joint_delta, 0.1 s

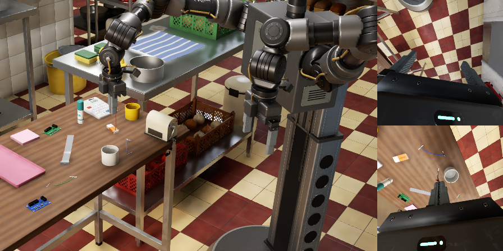R joints 104 10 -119 67 -72 23 136, 631 -164 180, -1 -1 -100, -19 98 0, 2. L joints -22 132 30 120 -70 33 145, 410 417 350, 0 0 -100, 0 100 0, 110. Torso joints 772. Base. Camera 1139 1507 1092, -38 -79 -48, -91 40 6

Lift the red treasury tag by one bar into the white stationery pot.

R490422464386511556445501 L499500500501501500501500 B500500500
